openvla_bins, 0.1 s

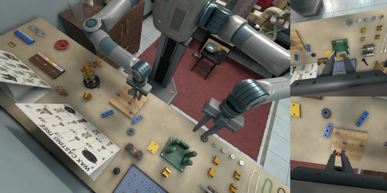R -46 2 844, -11 44 89, -81 -56 18, 21. L 237 152 609, -27 62 74, 81 56 -18, 35. Base. Camera 1696, 12 -46 -88

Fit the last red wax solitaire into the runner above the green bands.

109 121 122 128 128 128 0 128 128 128 128 128 128 69 128 128 128
